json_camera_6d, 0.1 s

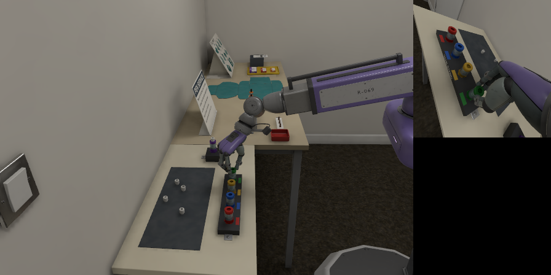R 90 110 1099, 7 89 45, -87 28 -41, 19, tips 14 28 121, 24 62 123, 6 62 123, -8 29 64, -17 31 56. Base. Camera 671, -6 -89 -46
{"arm": {"position": [0.090, 0.110, 1.099], "rotation": [0.496, 0.364, -0.788, -0.865, 0.282, -0.414], "gripper": 0.019, "thumb": [0.014, 0.028, 0.121], "index": [0.024, 0.062, 0.123], "middle": [0.006, 0.062, 0.123], "ring": [-0.008, 0.029, 0.064], "little": [-0.017, 0.031, 0.056]}, "base": [0.000, 0.000, 0.000]}

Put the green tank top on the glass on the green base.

{"arm": {"position": [0.090, 0.110, 1.099], "rotation": [0.058, 0.457, -0.888, -0.996, 0.082, -0.023], "gripper": 0.004, "thumb": [0.017, 0.042, 0.117], "index": [0.023, 0.055, 0.121], "middle": [0.006, 0.055, 0.120], "ring": [-0.008, 0.029, 0.063], "little": [-0.016, 0.031, 0.057]}, "base": [0.000, 0.000, 0.000]}
